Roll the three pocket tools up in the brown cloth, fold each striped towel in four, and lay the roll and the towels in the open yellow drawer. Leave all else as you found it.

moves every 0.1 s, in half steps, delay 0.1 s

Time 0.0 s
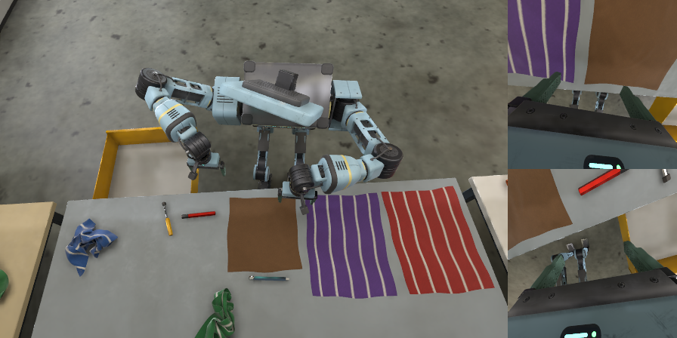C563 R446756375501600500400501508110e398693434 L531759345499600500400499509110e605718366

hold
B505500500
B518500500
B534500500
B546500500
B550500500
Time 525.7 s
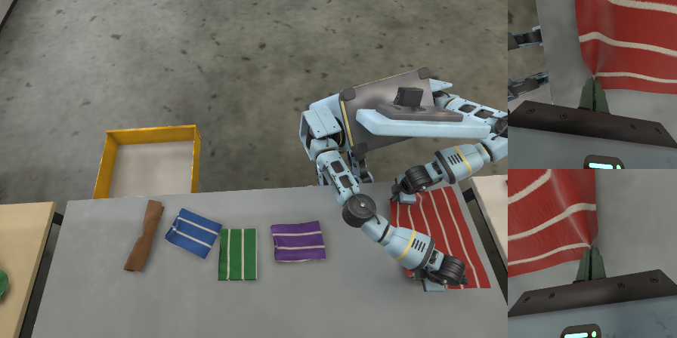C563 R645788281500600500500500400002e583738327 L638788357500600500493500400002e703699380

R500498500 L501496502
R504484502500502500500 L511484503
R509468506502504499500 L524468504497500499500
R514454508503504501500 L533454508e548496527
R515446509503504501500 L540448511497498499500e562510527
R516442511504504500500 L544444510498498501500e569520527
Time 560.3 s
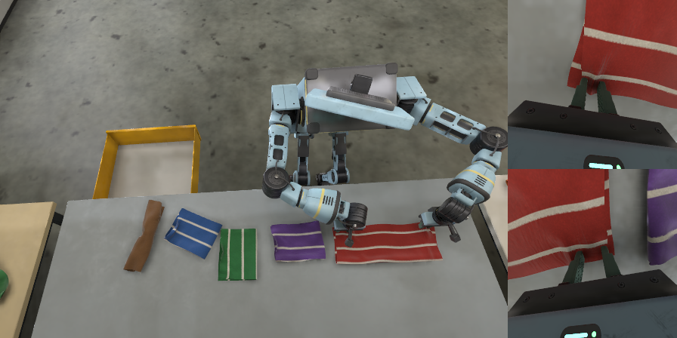C563 R585799328500600500400500496032e511740356 L668799330499600499400499496032e713735393

R489504497 L509504499
R492502498 L507502500
R494492499 L507492500
R494480499500500500503 L506480499500500500503
R496468498 L503468498
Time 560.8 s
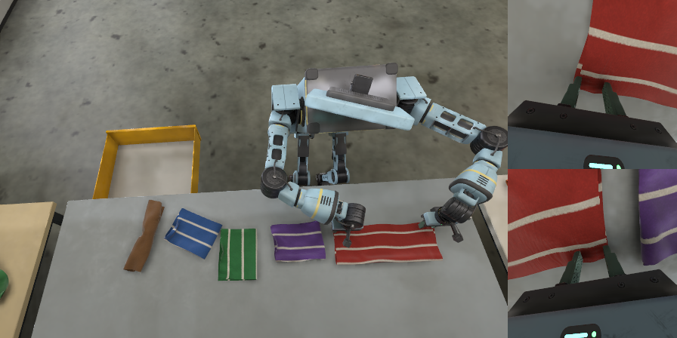C563 R583798328500600501400500496042e510740356 L669798330500600500400500496042e713735393

R497460499 L503462498
R497458502e497472502 L505460497e500480500
R496458505500500500505 L507462496500498500505e499482503
R493458507500498500500 L507462493e498484501
R492458510500498500503 L509464492e498486501
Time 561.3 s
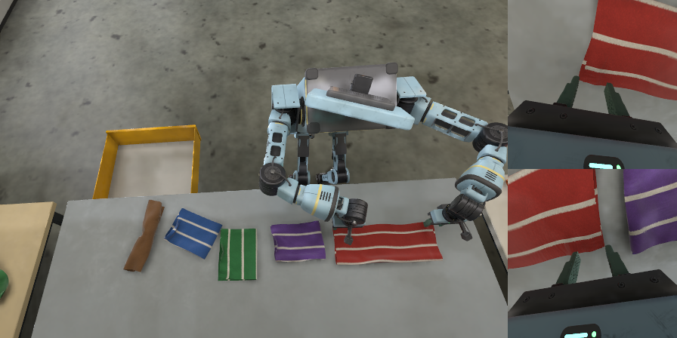C563 R581786329500600500400500495047e508732357 L671786329499600500400499495047e713731394

R494462509500498500500 L509470492e496488498
R495470508 L506474494500498500500e497492499
R498484504 L503484498e497490499
R499494503 L502494499500498500503e498494501
L501498497499500498500e499500498
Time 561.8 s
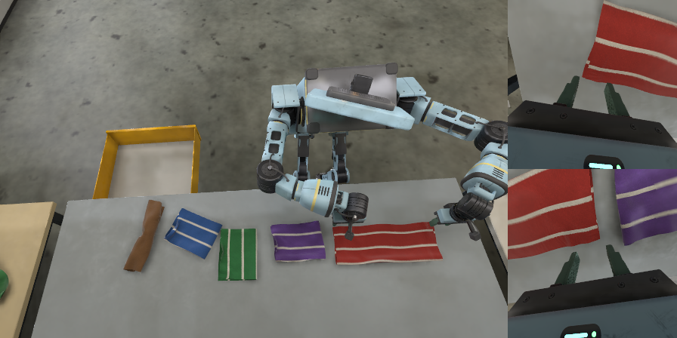C563 R580780330500600500400500494050e507730357 L672781328499600500400499494050e713728394

L500502500
L500500500500500500500
hold
hold
R475496497500500500503 L497510488
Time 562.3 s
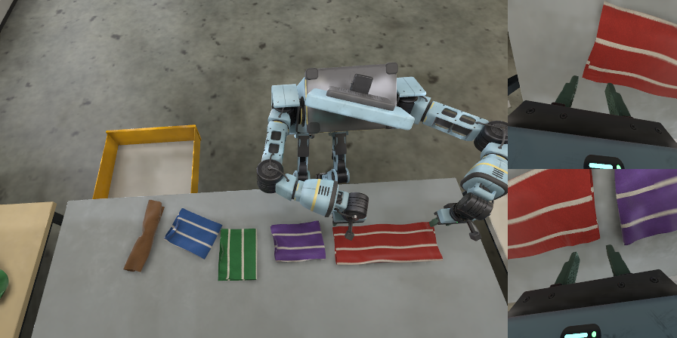C563 R580780330500600500400500494050e507729357 L672781328500600500400500494050e713728394

R448494497500500500505 L496524474501498502500
R427492494 L491534463499496503500
R420490493500500500503 L492538458499496503503
R413488493 L493540459
R410490493500500500503e431498529 L495538465498498501500
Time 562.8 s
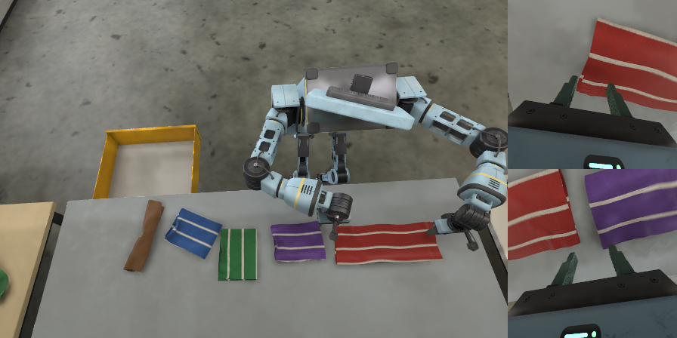C563 R562777328500600500400500495058e491730362 L671790319498600500400498492053e707732387

R415492492e438498529 L495534477
R420492493501500502503e449496527 L497528488498498501500
R421494491 L500524496
R422494488500500500503 L501520497
R424498488 L500520500
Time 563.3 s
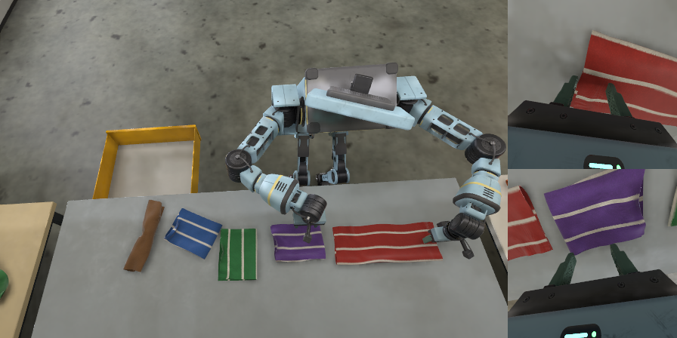C563 R540775325500600500400500494067e476730370 L670797315497600499401497490053e705736385

R432496489500500500503 L500516500500500500497
R443498491 L500512500
R455498493 L500508500500500500493
R464500495 L498508501501500502500
R468500494 L497508499501500502492
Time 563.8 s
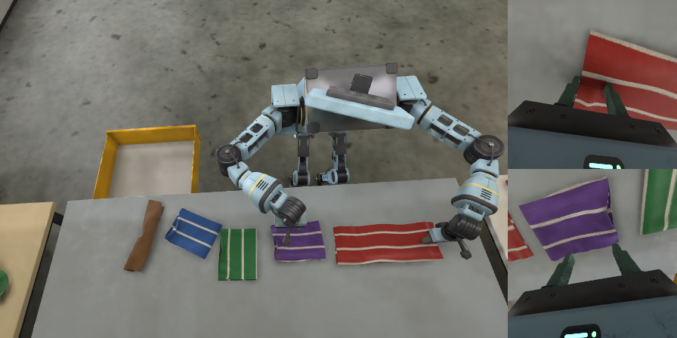C563 R525775323500600500400500495070e468732376 L670799315497600499401497490046e705737384

R473500495 L496508500
R473500495500500500503e489496512 L494508501499500503495
R475502497e491494508 L491508501500500504500e499498498
R476500496500500500504 L491508501500500504493
R476502496 L490508499
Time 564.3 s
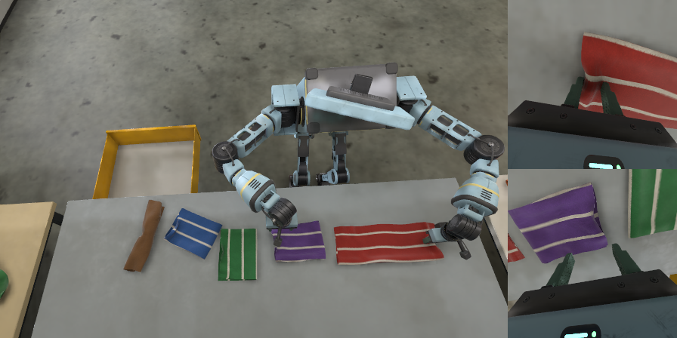C563 R518775322500600500400500494070e465732379 L668799315495600499401495490026e705736384

R479500497500500500506 L493506500501500502495
R482500497 L490506499501500502500
R482500497 L491506501499500503494
R483502499 L491506501
R485502498 L493506500501500502495
